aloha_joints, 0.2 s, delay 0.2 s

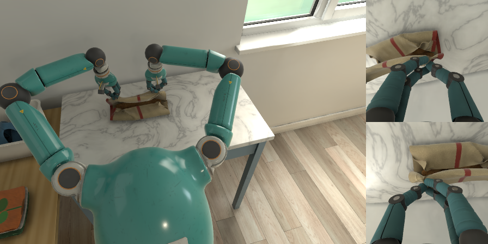R joints 144 63 -83 104 103 -90 -19, 524 -101 996, 27 1 -96, -2 100 0, 0, tips 0 -9 146, 12 3 145, -12 4 148. L joints 152 64 -95 101 -67 82 136, 521 98 997, 19 -7 -98, 35 94 0, 0, tips 0 6 145, 12 -5 146, -12 1 146. Torso joints 329. Base. Camera -365 -31 1748, 65 -14 -75, -22 -98 0
[2.649, 1.123, -1.654, 1.763, -1.163, 1.435, 2.370, 0.00, 0.000, 0.006, 0.145, 0.012, -0.005, 0.146, -0.012, 0.001, 0.146, 2.515, 1.107, -1.449, 1.816, 1.804, -1.566, -0.337, 0.00, 0.000, -0.009, 0.146, 0.012, 0.003, 0.145, -0.012, 0.004, 0.148, 0.329, 0.000, 0.000, 0.000]

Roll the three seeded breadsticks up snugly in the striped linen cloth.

[2.663, 1.076, -1.645, 1.622, -1.137, 1.500, 2.325, 0.00, 0.000, -0.001, 0.142, 0.012, 0.000, 0.144, -0.012, 0.006, 0.144, 2.545, 1.061, -1.458, 1.658, 1.844, -1.616, -0.441, 0.00, 0.000, 0.000, 0.142, 0.012, -0.001, 0.144, -0.012, -0.005, 0.144, 0.330, 0.000, 0.000, 0.000]
